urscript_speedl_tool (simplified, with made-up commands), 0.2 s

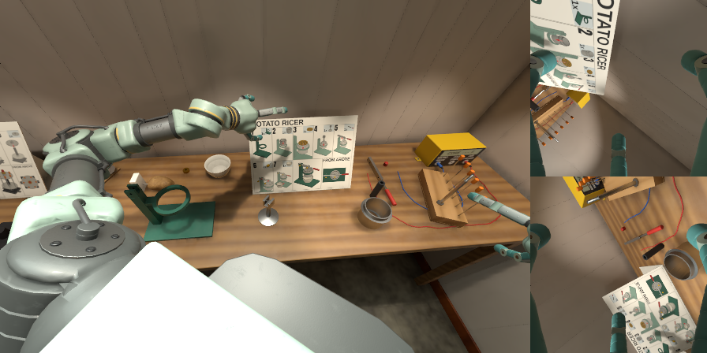R 532 384 219, 29 58 76, -83 55 -10, 139, tips 0 -77 147, 67 39 147, -67 39 147. L -4 351 566, 55 41 72, -58 -44 69, 128, tips 0 72 147, 62 -36 147, -62 -36 147. Base. Head 30 49. Camera 683, 0 75 66, 100 0 0

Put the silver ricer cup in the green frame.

right: speedl(in_tool([-0.115, 0.098, 0.099, -0.50, 0.35, -0.18]), a=5)
right: rq_move(28)
right: set_thumb([0.000, 0.033, 0.011])
right: set_index([-0.047, -0.028, 0.014])
right: set_middle([0.047, -0.028, 0.014])
left: speedl(in_tool([0.000, 0.000, 0.000, 0.00, 0.00, 0.00]), a=5)
left: rq_move(54)
left: set_thumb([0.000, -0.019, 0.001])
left: set_index([-0.033, 0.019, 0.001])
left: set_middle([0.033, 0.019, 0.001])
set_base([0.000, 0.000, 0.00])
set_head([0.00, 0.00])
